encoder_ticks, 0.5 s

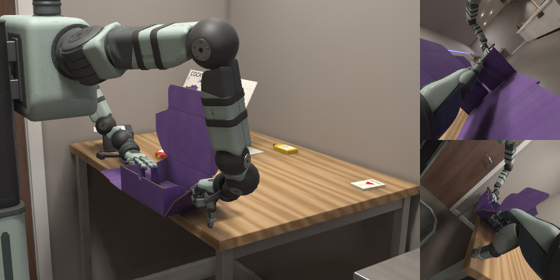R joints 120 64 -16 105 -30 -44 -130, 288 -304 830, 5 37 -93, 12 92 37, 66, tips 12 0 104, 18 79 105, 3 79 105, -11 79 102. L joints 71 48 41 89 -23 -44 -122, 335 128 769, -12 -56 -82, -3 83 -56, 22, tips 43 -90 60, 22 -120 83, 4 -129 86, -14 -121 83. Torso joints 761. Base. Camera -357 -1296 1307, 54 81 -25, 83 -55 1
3418,2773,1861,3247,1706,1550,571,66,12,0,104,18,79,105,3,79,105,-11,79,102,2856,2599,2512,3062,1785,1542,664,22,43,-90,60,22,-120,83,4,-129,86,-14,-121,83,761,0,0,2048

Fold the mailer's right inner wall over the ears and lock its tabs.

3414,2785,1859,3219,1700,1520,577,66,13,0,104,18,78,105,3,79,105,-11,79,102,2851,2594,2508,3055,1794,1555,666,23,43,-88,63,31,-117,82,4,-129,85,-23,-114,88,760,0,0,2048
